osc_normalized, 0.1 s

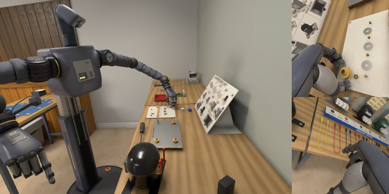R 431 -480 230, 0 0 -100, 100 0 0, 72, tips 15 -12 123, 15 105 124, 6 43 74, -10 40 66, -22 39 60. L 431 538 34, 0 0 -100, -83 55 0, 38, tips 15 -21 124, 23 -74 125, 6 -73 125, -10 -40 66, -22 -39 60. Base. Camera 873 -628 538, -48 82 -32, 88 48 -8

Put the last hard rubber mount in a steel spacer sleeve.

[0.000, 0.000, 0.000, 0.000, 0.000, 0.000, -0.49, 0.000, 0.000, 0.000, 0.000, 0.000, 0.000, 0.000, 0.000, 0.000, 0.000, 0.000, 0.000, 0.000, 0.000, 0.000, 0.000, 0.000, -0.016, 0.000, 0.000, 0.000, 0.21, 0.000, 0.000, 0.000, 0.000, 0.000, 0.000, 0.000, 0.000, 0.000, 0.000, 0.000, 0.000, 0.000, 0.000, 0.000, 0.000, 0.000, 0.000]
